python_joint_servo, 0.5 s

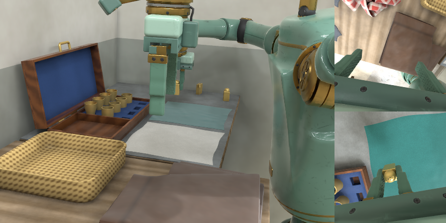R joints 110 72 -92 116 -137 124 -87, 460 -386 93, -2 -18 -98, -100 5 1, 23. L joints 20 129 7 115 162 -101 55, 396 386 259, 0 0 -100, 0 -100 0, 110. Torso joints 200. Base. Camera 317 954 411, 12 -95 -29, -99 -14 5
right.servo_j([1.928, 1.254, -1.613, 2.027, -2.391, 2.158, -1.516])
right.gripper.move(0.023)
left.servo_j([0.350, 2.252, 0.124, 2.013, 2.825, -1.770, 0.966])
left.gripper.move(0.110)
torso.move(0.200)
base.move(0.000, 0.000, 0.000)

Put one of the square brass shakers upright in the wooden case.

right.servo_j([1.888, 0.955, -1.577, 1.879, -2.377, 2.171, -1.344])
right.gripper.move(0.017)
